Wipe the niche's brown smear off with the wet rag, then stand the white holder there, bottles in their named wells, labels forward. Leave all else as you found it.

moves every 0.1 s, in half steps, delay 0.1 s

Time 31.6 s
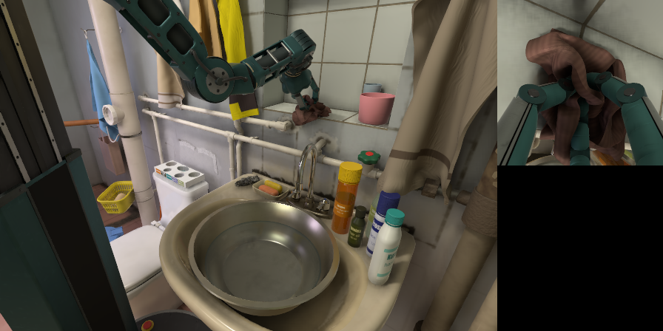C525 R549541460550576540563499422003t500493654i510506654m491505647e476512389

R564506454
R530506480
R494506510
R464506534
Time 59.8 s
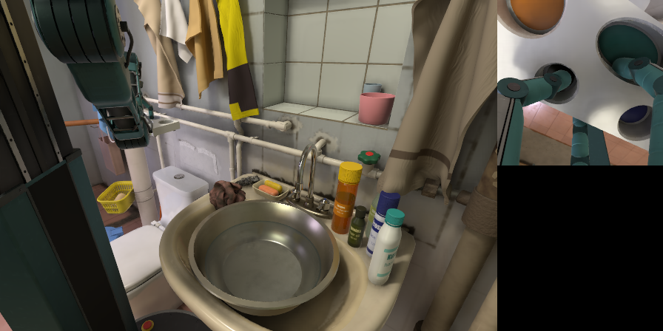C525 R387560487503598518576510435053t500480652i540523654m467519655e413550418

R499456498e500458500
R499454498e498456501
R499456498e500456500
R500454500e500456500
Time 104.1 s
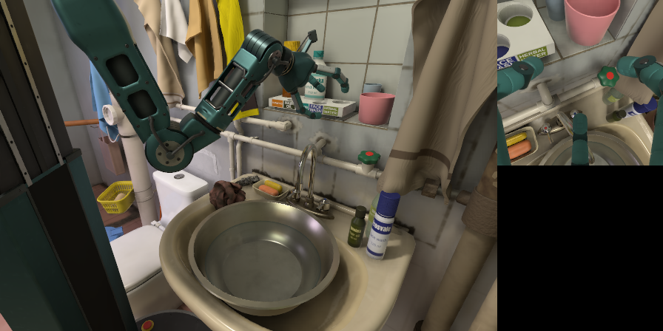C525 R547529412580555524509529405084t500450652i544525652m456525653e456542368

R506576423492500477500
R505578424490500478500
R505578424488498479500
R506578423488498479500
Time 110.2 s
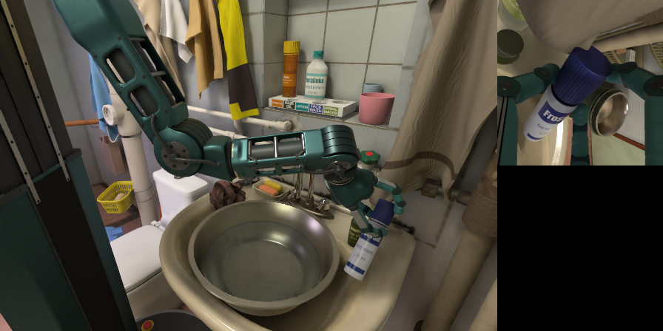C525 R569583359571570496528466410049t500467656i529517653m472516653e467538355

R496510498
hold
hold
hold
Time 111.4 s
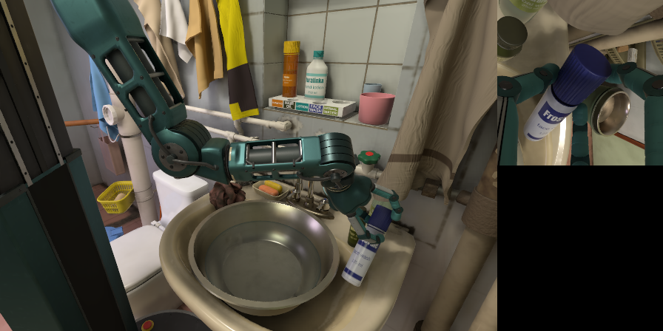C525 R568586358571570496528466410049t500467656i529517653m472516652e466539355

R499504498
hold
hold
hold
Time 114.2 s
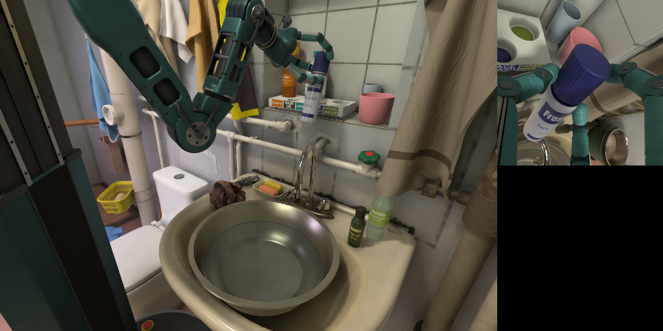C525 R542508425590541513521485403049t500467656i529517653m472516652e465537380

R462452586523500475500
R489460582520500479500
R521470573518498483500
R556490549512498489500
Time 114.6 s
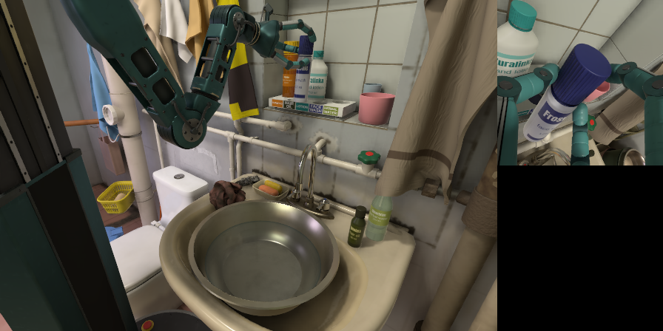C525 R537498443595524518519497402049t500467656i529517653m472516652e458538387

R577506522
R575510506501500497500
R555508499
R527504498
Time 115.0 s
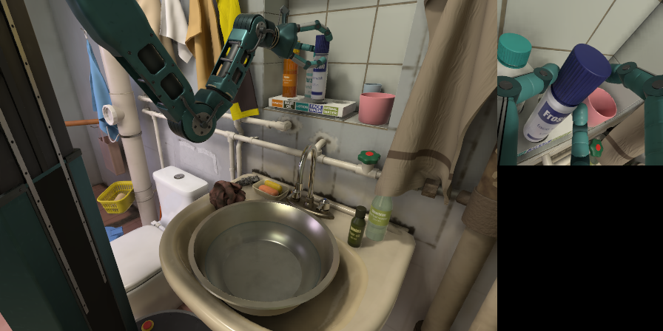C525 R552499448596519519519499402049t500467656i529517653m472516652e464534389

R509500499
hold
R499500498
hold
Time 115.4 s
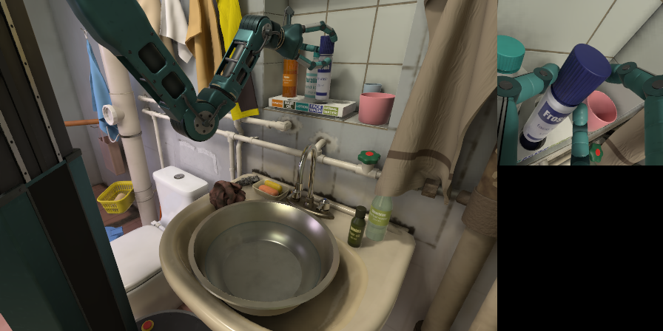C525 R553499448596519519519499402049t500467656i529517653m472516652e465534389

R499504498
R496510500497500502500
R492520502495500503500
R495526503
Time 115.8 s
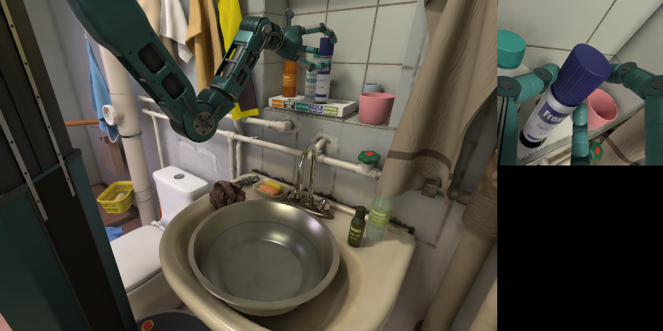C525 R553501448596521519519498402049t500467656i529517653m472516652e464534389

R498530501
R500530500
R499524498
hold
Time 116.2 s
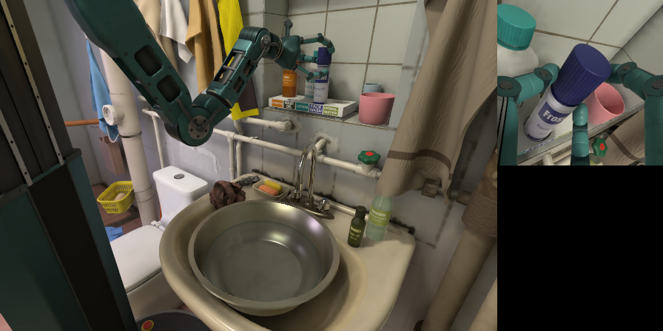C525 R553507448596521518519497402049t500467656i529517653m472516652e462536387

hold
R500500500
hold
Rt500510498i499500500m499500500
Rt500501500m500500501
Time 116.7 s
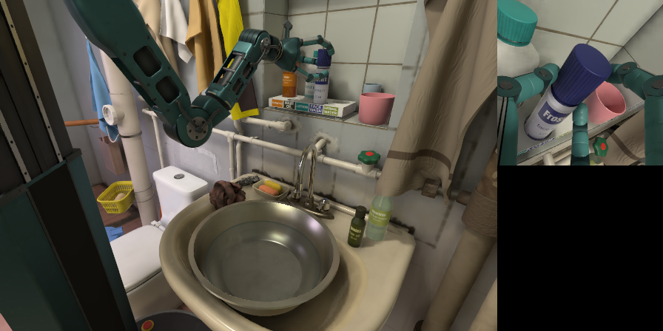C525 R552508448596521519519497402049t500467656i529517653m472516652e462536387

Rt500499500i501500500m499500500
Rt500499500i501500500m499500500
Rt500499499i502501499m498501499
Rt500498499i502501500m497502500
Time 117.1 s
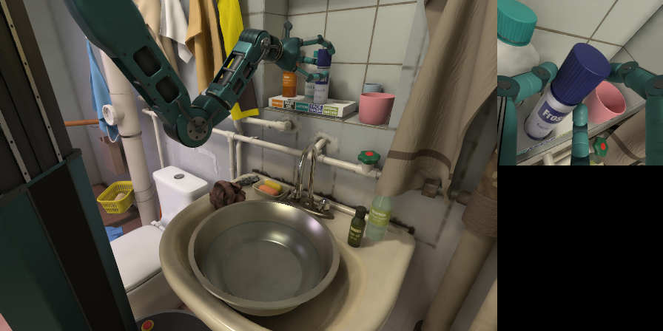C525 R552508448596521519519497402054t500464656i531518653m471517653e462536387

Rt500492497i507504500m492504500
Rt500489497i511506500m489506500
Rt500490498i512507500m488507500
Rt500495499i507504500m493504500
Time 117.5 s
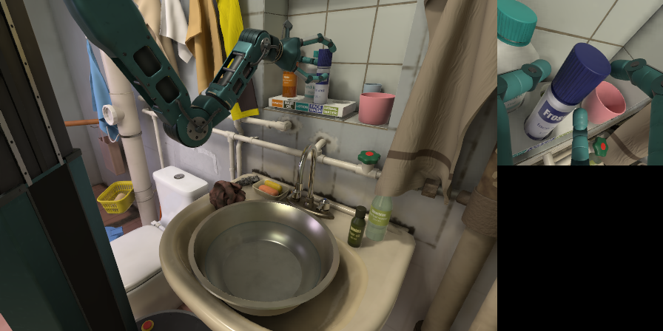C525 R552507448596521519519497402072t500455653i539522653m463522653e462536387

Rt500499500i502501500m498501500
Ri498499500m502499500
Rt500501500i497498500
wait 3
R476494495t500504500i497499500m502499500
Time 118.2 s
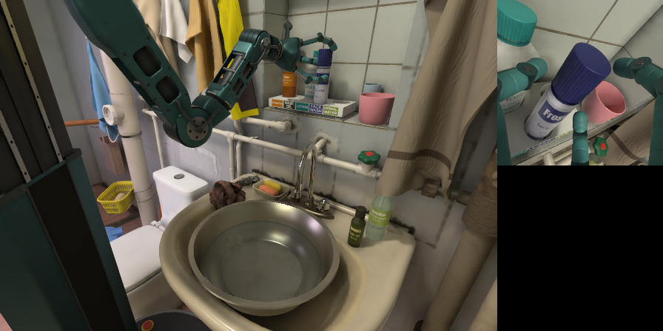C525 R552508448596521519519497402077t500453653i541523653m460523653e462536387

R450490489t500503499i497498499m503498499
R427492477499498503500t500507498i492495498m508495498
R422500464500498507500t500502500i499499500m501499500
R449524444496496514500t500505499i494497499m505497499
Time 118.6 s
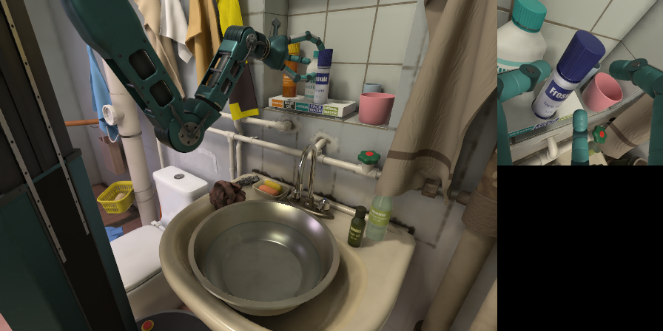C525 R541506445595522520521497402066t500458652i535520652m465520651e457539385

R483552427491494521500t500499501i502501501m498501501
R511568418492494526500
R520572419493494527500
R524572422492494526500t500499500
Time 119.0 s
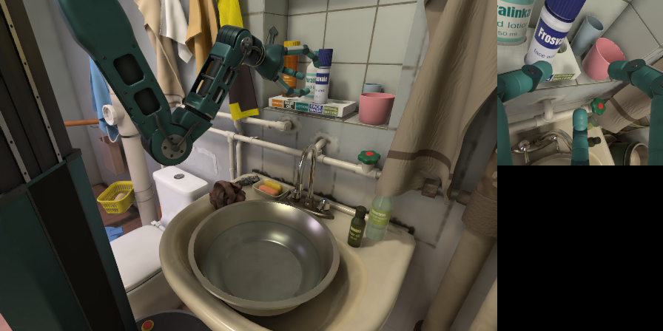C525 R538520428589540522526496403067t500458653i536521653m464521652e452543374

R521572421490494527500
R520570422490492527500
R520570422492492526500
R522570423492494526500
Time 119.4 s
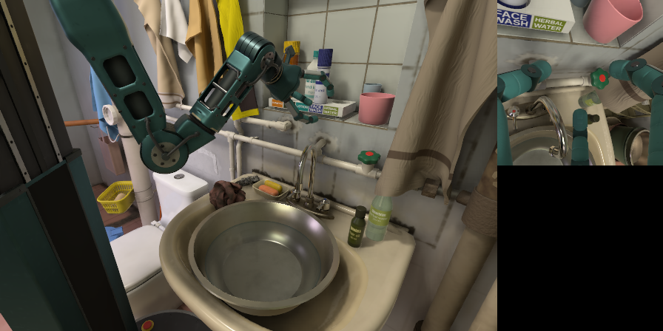C525 R542535411578557524532496405068t500458653i537521653m463521652e453543367

R524572422493494527500
R524570422493494527500
R521572421490494527500
R520570422490494527500
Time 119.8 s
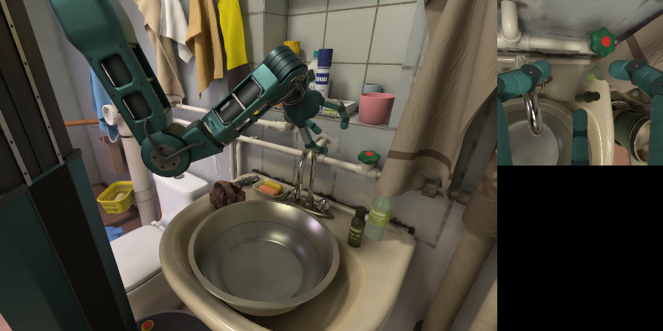C525 R546549397566571524537497407068t500458653i537521653m463521652e457542363

R520570422492492526500
R522570423492492526500
R524572426492494526500
R529574437492494523500
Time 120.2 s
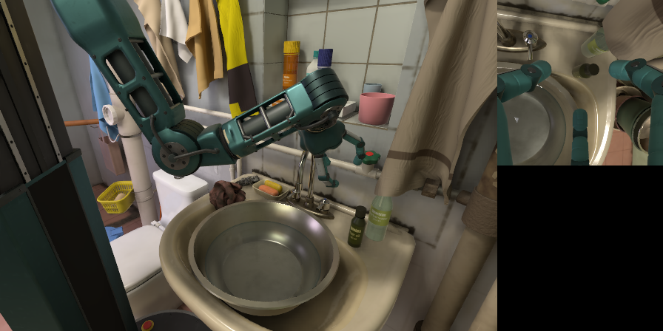C525 R550564380551583523543499410068t500458653i537521653m463521652e465539358

R531572454492496518500
R530558480494498510500
R526542501
R515522505498500501500
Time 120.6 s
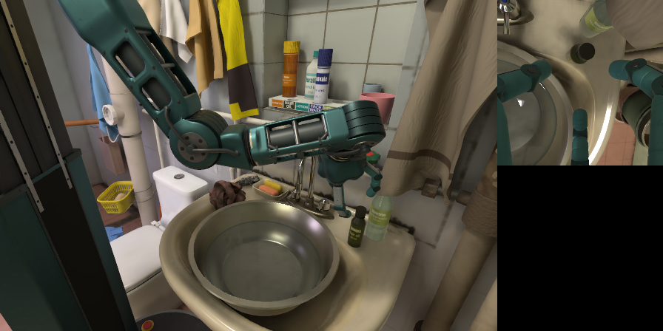C525 R557579373541589521545500411068t500458653i537521653m463521652e476533354

R505506504
hold
R498500501
R500504500t500503500i497498500m502499500
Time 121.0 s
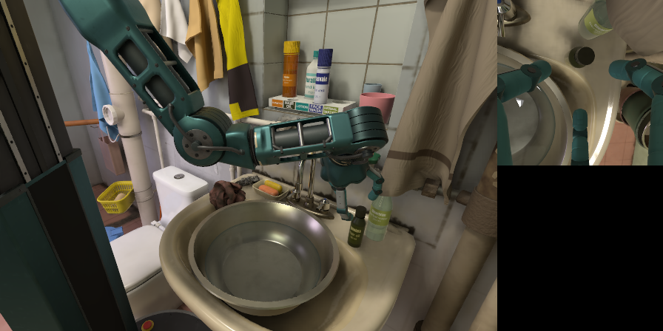C525 R558580373540589521545500411068t500458653i537521653m463521652e477533354

R510516506t500505500i495497500m504498500
R522528510t500505500
R530538515t500505500i495497500m504498500
R532542516t500501500i499499500m501500500
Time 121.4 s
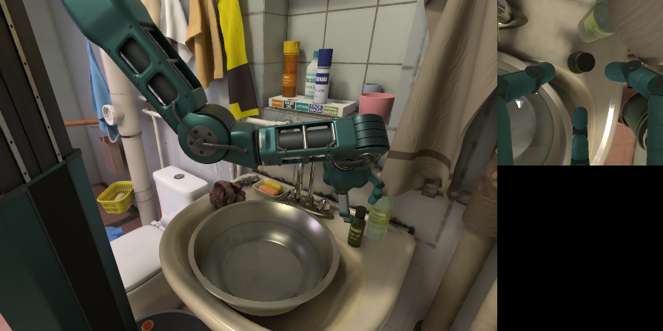C525 R560584375540589521545500411059t500463653i532519653m467519652e479532355

R529536514t500504499i494497498m506497499
R522526510t500502500i499499500m502499500
R511514507t500503499i496498499m503498499
Rt500500501i501501501m500500501
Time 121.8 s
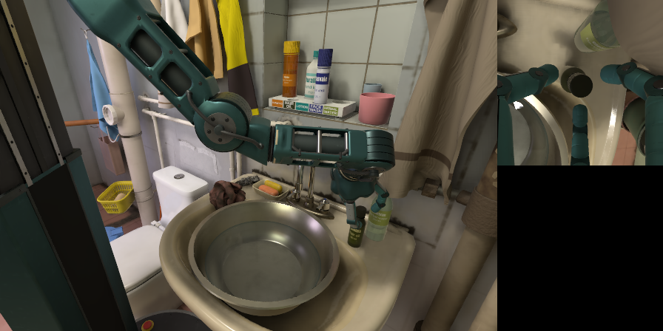C525 R566591377540589521545500411051t500466652i529517652m470517652e486527356

Rt500499500
R499500498
hold
Rt500503500i497498500m503498500
Rt500508501i492496500m508495500
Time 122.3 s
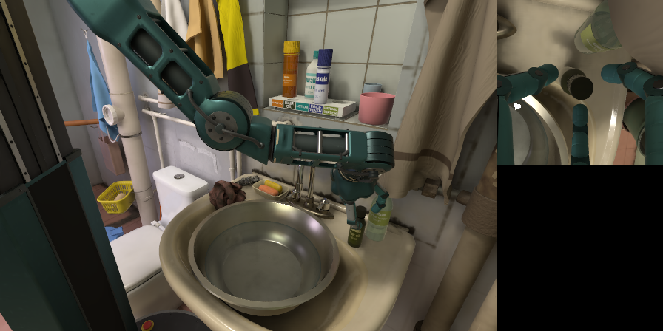C525 R566592377540589521545500411052t500465652i529517653m470517653e486526356

Rt500511501i489494500m511493500
Rt500512500i489494500m512493500
Rt500513499i489494499m511494499
Rt500505498i495497497m506497497
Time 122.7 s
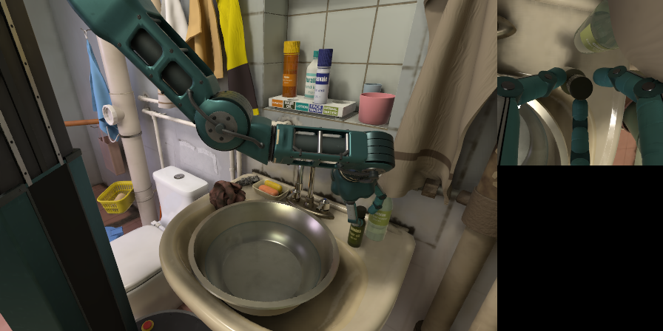C525 R566591377540589521545500411026t500478653i518511653m482511653e486526356

Rt500508497i490494495m510494495
Rt500511495i486492493m514492493
hold
Rt500512495
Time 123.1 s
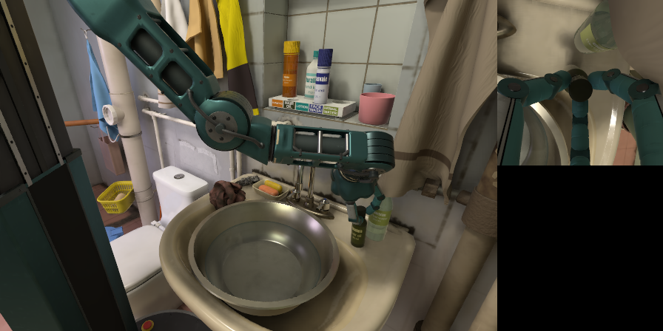C525 R566592377540589521545500411019t500481652i515509652m485509652e486526356

hold
Ri487493493m513492493
hold
R498496501t500512495i486492493m514492493
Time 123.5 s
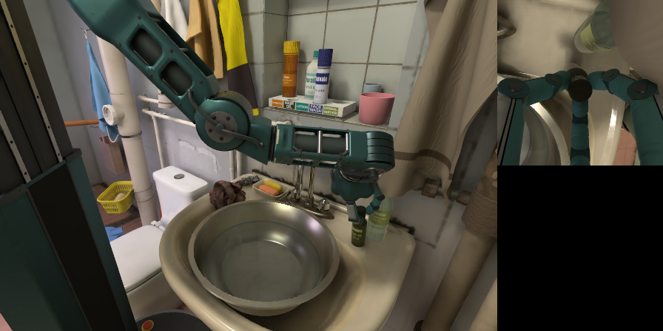C525 R566592377540589521545500411019t500481652i515509652m485509652e486526356

R490480494
R477462488498500501500
R456446475496500505500
R436438470
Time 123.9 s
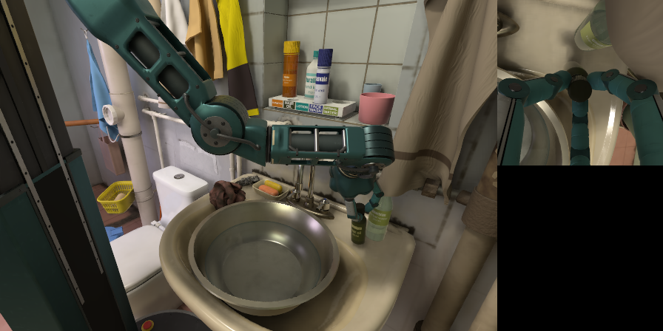C525 R564588376540589520545500411019t500481653i515508652m485509652e483529355

R432430481505500497500
R436426502515500487500
R452432521523500480500
R469442534527500478500
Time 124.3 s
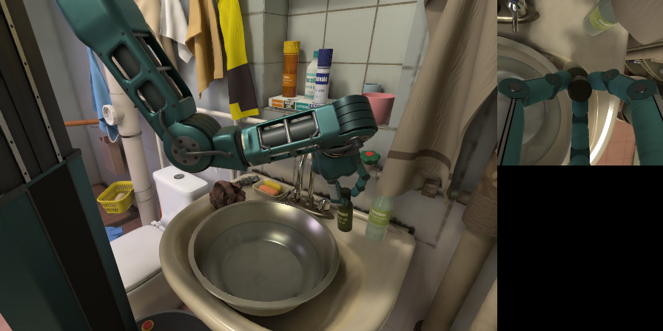C525 R551573373543587523545501411019t500481653i515508652m485509652e470537354

R482450540528500477500
R484452541530498476500
R484452541530498476500
R484450544530500476500
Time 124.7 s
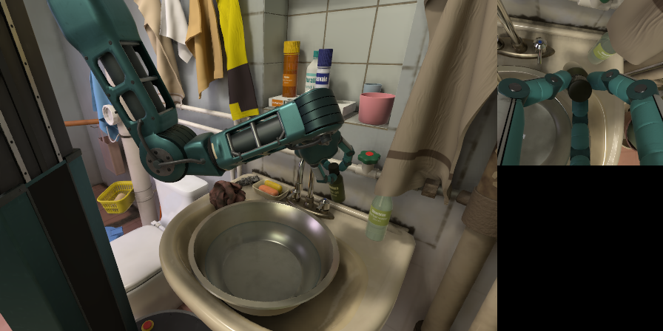C525 R546561381556573539547511412019t500481653i515508652m485509652e460541355

R480446550530500476500
R477442557528500477500
R473436566525498479500
R472434571521498481500
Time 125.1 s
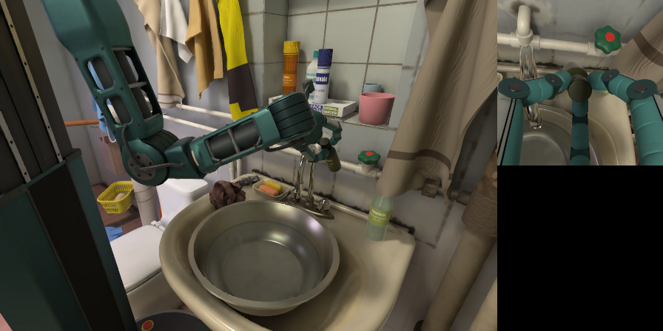C525 R542549392567552552549521416019t500481653i515508652m485509652e451544357

R469432578514500488500
R468434581
R464436583498498504500
R464438583492498509500
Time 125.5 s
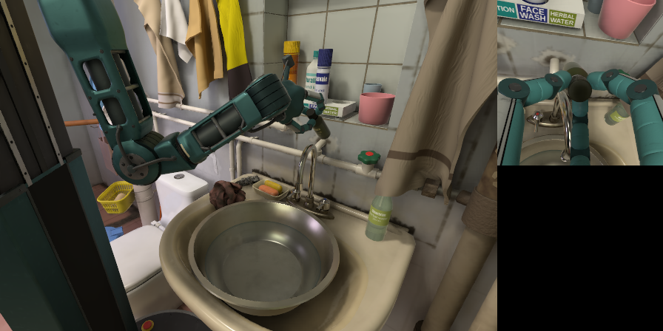C525 R536535408571541557551525418019t500481653i515508652m485509652e445545361

R464440585486498515500
R465442587480498518500
R463440588479498519500
R463442588478498522500
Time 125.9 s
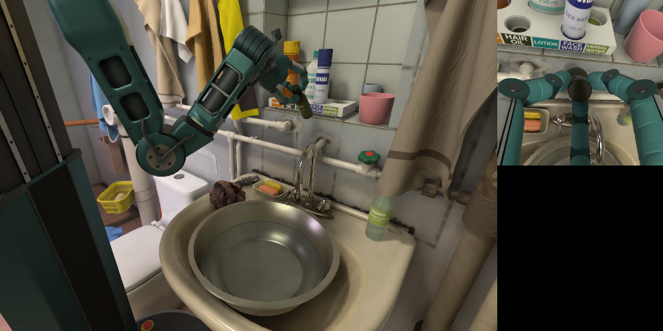C525 R528522426566553553550521416019t500481653i515508652m485509652e455543368

R463444588478500522500
R465444587478500522500
R479452584476498523500
R498460577476498523500
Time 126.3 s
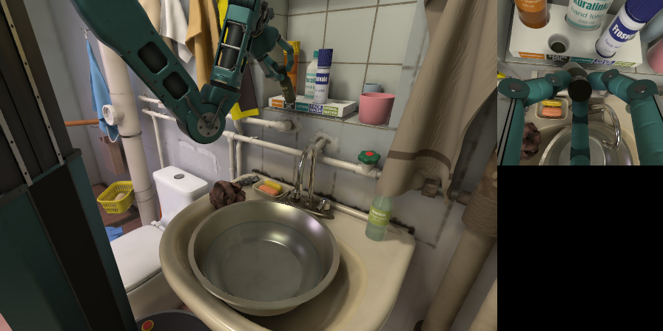C525 R520511444556571543547515413019t500481653i515508652m485509652e471532388

R522476566476500523500
R541490555476500523500
R555502544477500520500
R560508537479498519500
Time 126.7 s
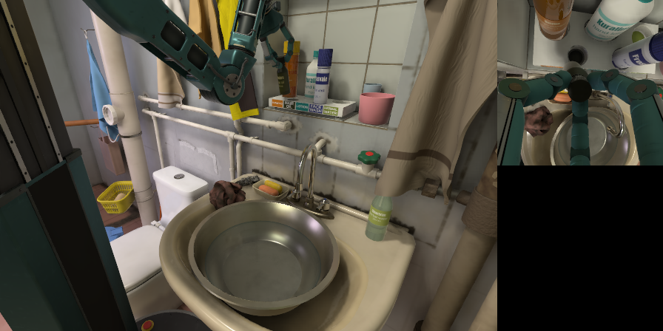C525 R523506459543586528546507411019t500481653i515508652m485509652e482515405

R554508529484498516500
R541506520488500511500
R522504510
hold
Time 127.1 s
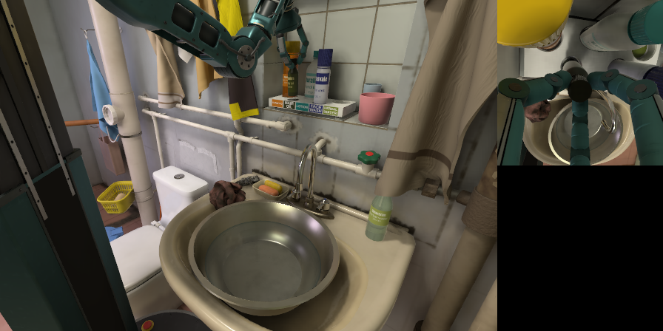C525 R534508465531594515545500411019t500481653i515508652m485509652e489500410

hold
hold
hold
R504506500501500506500
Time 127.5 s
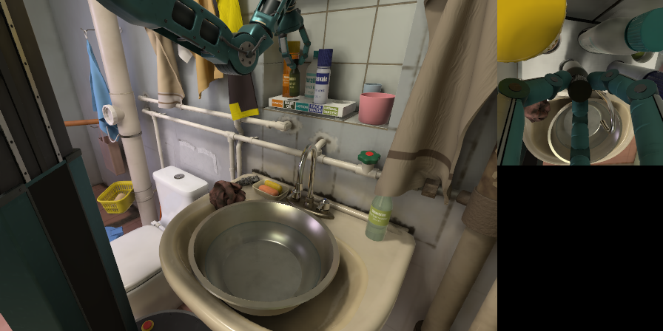C525 R534508465531594516546500411019t500481653i515508652m485509652e489501410

R506514499503500510500
R505524497502500508500
R502532499
R500534500
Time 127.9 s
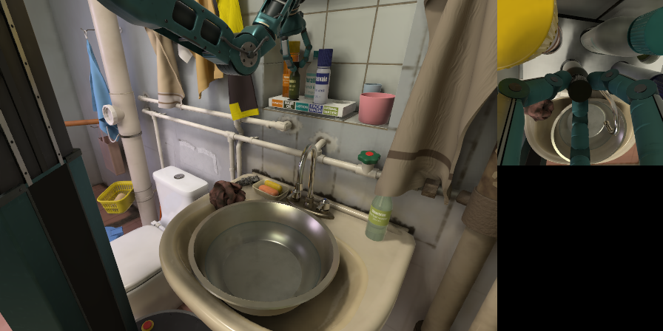C525 R535511465527595517546503411019t500481653i515508652m485509652e490502408

R498530501
R500518500
R499508498
hold
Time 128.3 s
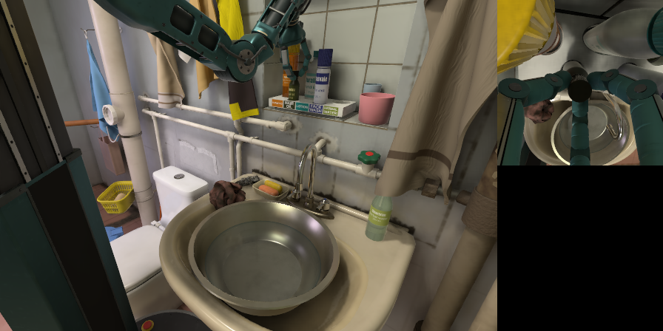C525 R535517466527595517546503411019t500481653i515508652m485509652e488504408

hold
R500500500t500510496i489494495m511493494
Rt500504498i496498498m504497498
Rt500499500i501500500m499500500
